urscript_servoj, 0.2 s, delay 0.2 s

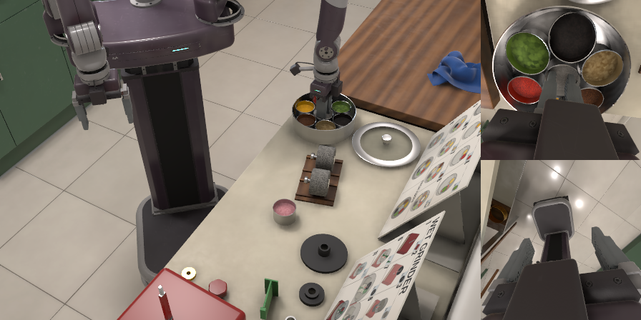R joints -14 17 12 132 0 19 14, 327 -123 256, 0 0 -100, 0 -100 0, 94. L joints 67 44 41 99 1 -4 -19, 171 455 48, 0 0 -100, 75 -66 0, 17. Torso joints 849. Camera 1374 62 1070, -72 8 -69, 17 98 -5
servoj([-0.2367, 0.3025, 0.2089, 2.3068, 0.0007, 0.3243, 0.2360]) # right
rq_move(0) # right
servoj([1.1748, 0.7755, 0.7127, 1.7279, 0.0142, -0.0751, -0.3385]) # left
rq_move(210) # left
set_torso([0.849])

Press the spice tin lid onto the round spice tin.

servoj([-0.2354, 0.3025, 0.2093, 2.3072, 0.0014, 0.3235, 0.2340]) # right
servoj([1.1712, 0.7177, 0.6997, 1.7696, 0.0202, -0.0459, -0.3415]) # left
